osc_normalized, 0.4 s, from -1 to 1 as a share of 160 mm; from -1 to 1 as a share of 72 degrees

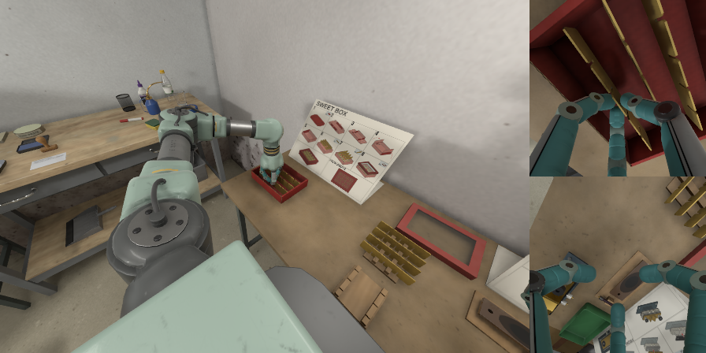R 461 -202 1040, 0 0 -100, 98 17 0, 53, tips 0 -35 136, 30 18 136, -30 17 136. L 437 475 878, 4 -1 -100, 100 0 4, 7, tips 0 12 148, 9 -6 147, -9 -6 147. Base. Head 52 43. Camera 77 67 1412, 45 57 -69, 79 -62 0

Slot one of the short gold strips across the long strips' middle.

[0.000, 0.000, 0.000, 0.000, 0.000, 0.000, 0.25, 0.000, 0.000, 0.000, 0.000, 0.000, 0.000, 0.000, 0.000, 0.000, 0.000, 0.000, 0.000, 0.000, 0.000, 0.000, 0.82, 0.000, 0.001, -0.006, 0.000, 0.000, 0.000, -0.010, -0.002, -0.007, 0.000, 0.000, 0.000, 0.000, 0.000]
